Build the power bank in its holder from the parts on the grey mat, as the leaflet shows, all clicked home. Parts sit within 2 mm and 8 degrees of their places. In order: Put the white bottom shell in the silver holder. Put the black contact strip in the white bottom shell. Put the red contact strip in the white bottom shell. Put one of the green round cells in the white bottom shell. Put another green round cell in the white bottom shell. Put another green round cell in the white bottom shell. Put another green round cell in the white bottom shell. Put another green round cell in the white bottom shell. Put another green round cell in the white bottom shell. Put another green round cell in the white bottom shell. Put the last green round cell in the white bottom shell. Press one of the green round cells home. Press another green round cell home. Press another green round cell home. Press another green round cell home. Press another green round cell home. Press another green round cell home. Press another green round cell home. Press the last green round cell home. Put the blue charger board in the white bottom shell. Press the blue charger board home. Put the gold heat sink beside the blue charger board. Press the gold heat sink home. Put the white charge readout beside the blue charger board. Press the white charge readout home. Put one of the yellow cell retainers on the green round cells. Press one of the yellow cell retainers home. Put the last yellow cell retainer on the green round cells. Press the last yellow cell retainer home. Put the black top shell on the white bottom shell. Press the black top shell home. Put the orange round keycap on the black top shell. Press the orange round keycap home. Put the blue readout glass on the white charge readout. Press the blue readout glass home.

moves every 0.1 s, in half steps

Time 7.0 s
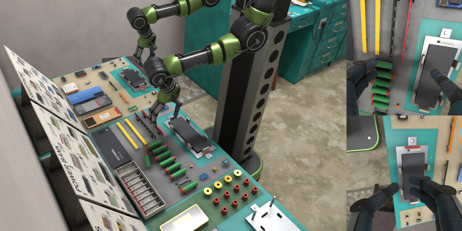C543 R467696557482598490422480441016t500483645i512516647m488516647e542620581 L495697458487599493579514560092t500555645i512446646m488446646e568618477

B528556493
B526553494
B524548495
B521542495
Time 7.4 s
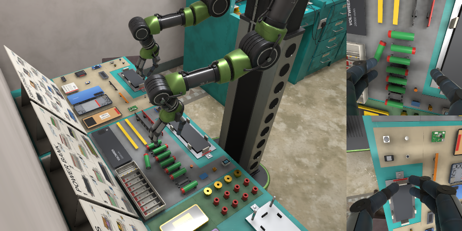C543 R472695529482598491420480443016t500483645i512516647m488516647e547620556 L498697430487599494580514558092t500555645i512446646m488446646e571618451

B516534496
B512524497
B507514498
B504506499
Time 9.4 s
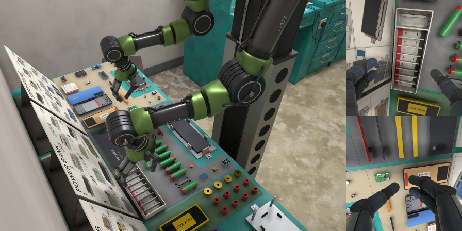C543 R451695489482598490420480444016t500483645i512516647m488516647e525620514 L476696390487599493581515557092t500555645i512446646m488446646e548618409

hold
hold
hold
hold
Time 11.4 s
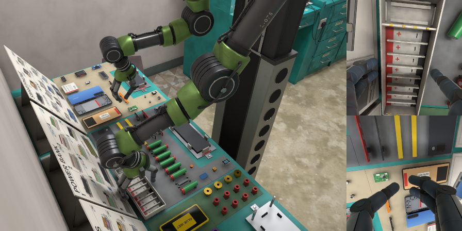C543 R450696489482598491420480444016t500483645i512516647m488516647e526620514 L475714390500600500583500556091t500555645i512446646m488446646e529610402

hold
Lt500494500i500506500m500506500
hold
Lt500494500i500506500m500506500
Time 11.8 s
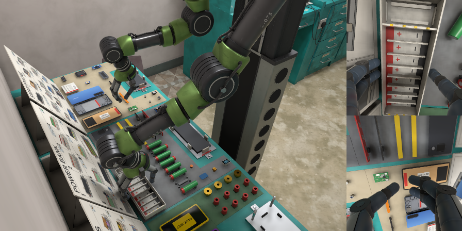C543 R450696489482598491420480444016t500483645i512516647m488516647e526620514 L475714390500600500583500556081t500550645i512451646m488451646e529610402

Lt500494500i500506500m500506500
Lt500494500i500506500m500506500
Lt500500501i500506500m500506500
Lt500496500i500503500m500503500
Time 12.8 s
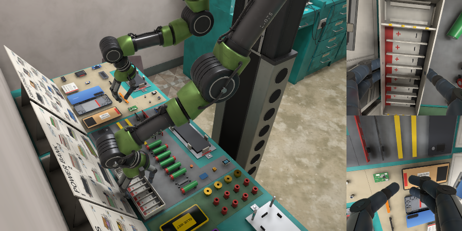C543 R450696489482598491420480444016t500483645i512516647m488516647e526620514 L475713390500600500583500556072t500545645i512455646m488455646e530611403

L514438526
L531436551
L547454581499498502500
L561476604
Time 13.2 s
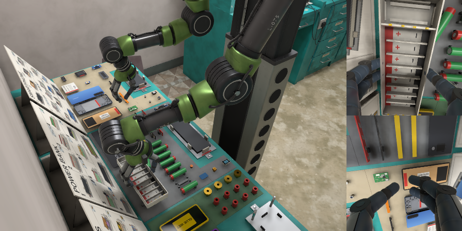C543 R450696489482598491420480444016t500483645i512516647m488516647e526620514 L478704397500600500583500556072t500544645i512455646m488455646e541616408

L566490618
L567496623
L567498623501500498500
L569500624
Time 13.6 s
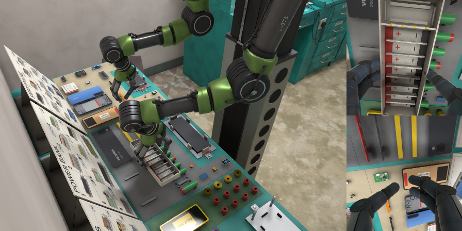C543 R450696489482598491420480444016t500483645i512516647m488516647e526620514 L488703416499600499583501556072t500544645i512455646m488455646e556620415

L570500623
L570500623
L569500622
L563498611
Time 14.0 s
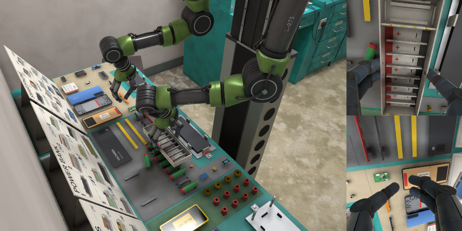C543 R450696489482598491420480444016t500483645i512516647m488516647e525620514 L499703436500600499583501556072t500544645i512455646m488455646e566622417

L552498589
L536498562
L520500535503500499500
hold
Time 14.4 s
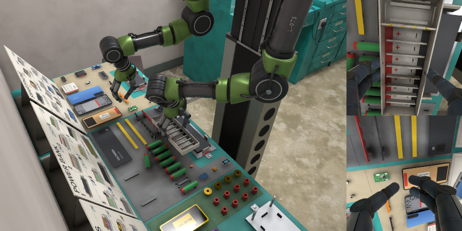C543 R450695489482598491420480444016t500483645i512516647m488516647e525620514 L505703448500600499583500556072t500544645i512455646m488455646e570622417

hold
hold
hold
L515500510
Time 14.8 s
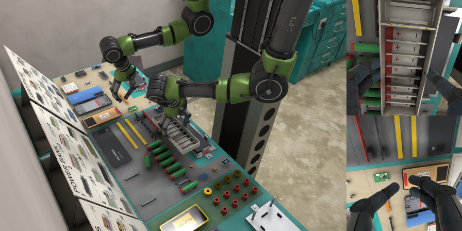C543 R450696489482598491420480444016t500483645i512516647m488516647e525620514 L506703448500600500583500556072t500544645i512455646m488455646e571622417

L532502521
L557506537
L576512548
L575528547502502501500
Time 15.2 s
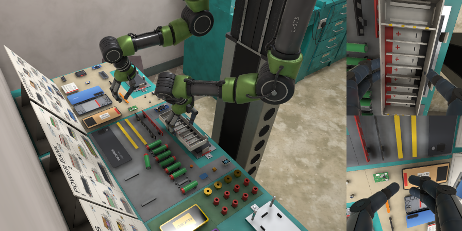C543 R450696489482598491420480444016t500483645i512516647m488516647e525620514 L514704454500600500583500556072t500544645i512455646m488455646e575622415

L561542538
L538546522
L518542512
L507526504
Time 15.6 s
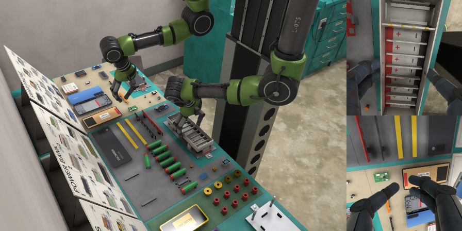C543 R450695489482598491420480444016t500483645i512516647m488516647e525620514 L520711458500600500583500556072t500544645i512455646m488455646e577622414

hold
hold
hold
L503502499t500482498i500516499m500515499
Lt500494500i500505500m500505500
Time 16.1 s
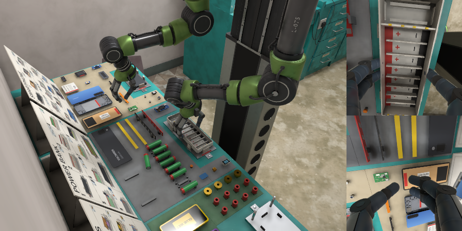C543 R450695489482598491420480444016t500483645i512516647m488516647e525620514 L520712458500600500583500556073t500545645i512455646m488455646e577622414

Lt500501500i500499500m500499500
Lt500502500i500498500m500498500
Lt500503500i500497500m500497500
Lt500504500i500496500m500496500
Lt500507500i500494500m500494500
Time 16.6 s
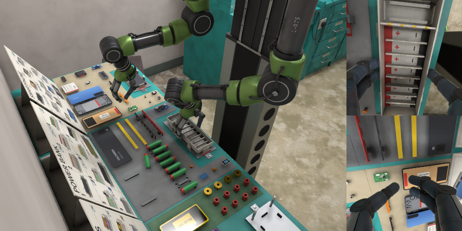C543 R450696489482598491420480444016t500483645i512516647m488516647e525620514 L520712458500600500583500556078t500548645i512452646m488452646e577622414

L502498501t500505500i500496500m500496500
Lm500498500
hold
L502496501
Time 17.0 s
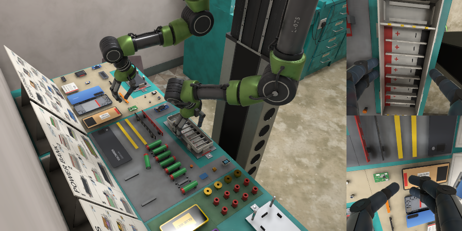C543 R450695489482598491420480444016t500483645i512516647m488516647e525620514 L520712458500600500583500556088t500553645i512448646m488448646e577622414

L502482501
L502466497
L503450473
L506444447499500502500
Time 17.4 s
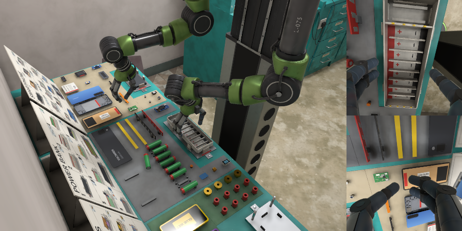C543 R450696489482598491420480444016t500483645i512516647m488516647e525620514 L520707456500600501583500556088t500553645i512448646m488448646e579621413

L508456412
L511472385496500502500
L515486368496500502500
R504500498 L516492360
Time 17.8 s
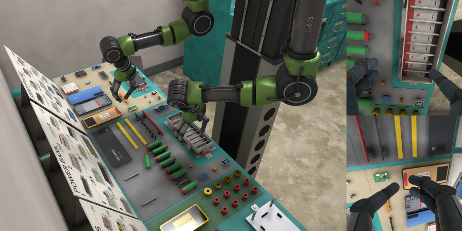C543 R450695489482598491420480444016t500483645i512516647m488516647e525620514 L522702438499600500583501556088t500553645i512448646m488448646e588620413

R514502490501500498500 L514496358496500502500
R527506477502500497500 L517496358495498504500
R550514454503500492500 L515496357493498507500
R571520432503500492500 L517498358492498509500
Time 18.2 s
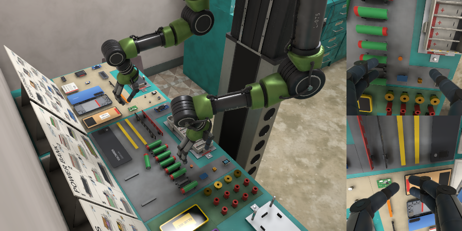C543 R455697484484598492419482444016t500483645i512516647m488516647e526620515 L524701415496600499582504556088t500553645i512448646m488448646e593619419

R588524417502502489500 L517498358491500511500
R595526409503502488500 L517496358491500511500
R596528408503502485500 L517496358490500508500
R593528413504502483500 L513496363
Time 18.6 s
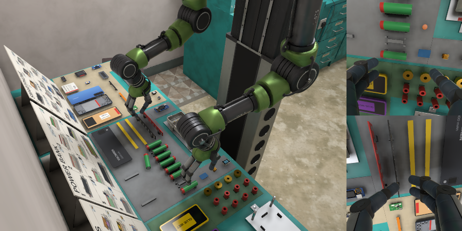C543 R468701471489599494418487444016t500483645i512516647m488516647e523620519 L526701395490599496582510556088t500553645i512448646m488448646e590620426

R575528430504502483500 L511498385492502502500
R552528450505502484500 L509498413
R529520474 L506498447
R513510487502500494500
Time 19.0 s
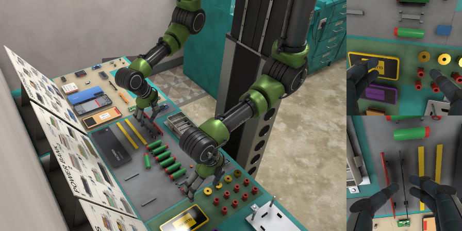C543 R478705462497600498417496445016t500483645i512516647m488516647e517621517 L527701379490599493582512555088t500553645i512448646m488448646e584621426

R507504497
hold
hold
hold
hold
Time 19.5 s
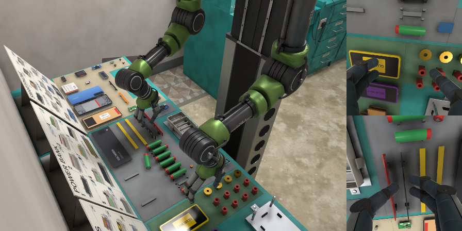C543 R478706462498600498417497445016t500483645i512516647m488516647e517621516 L527700378490599492582513555088t500553645i512448646m488448646e583621425

hold
R500500500
L499500502
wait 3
R502514501502498497500 L502500501
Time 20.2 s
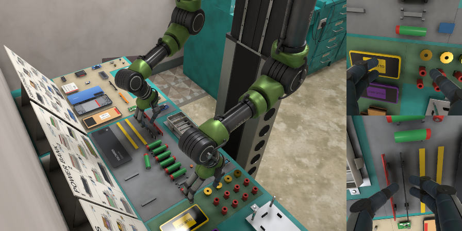C543 R478706461498600498417497445016t500483645i512516647m488516647e517621516 L527701378490599492582513555088t500553645i512448646m488448646e583621425

R502528501505498496500
R500538500
R500540500
R501528503501500498500
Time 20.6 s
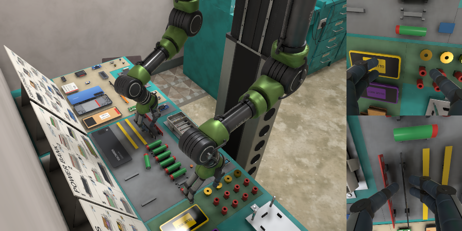C543 R478712461500600500417500444016t500483645i512516647m488516647e514622513 L527701378490599492582513555088t500553645i512448646m488448646e583621425

R502516501
hold
hold
hold
R498500506
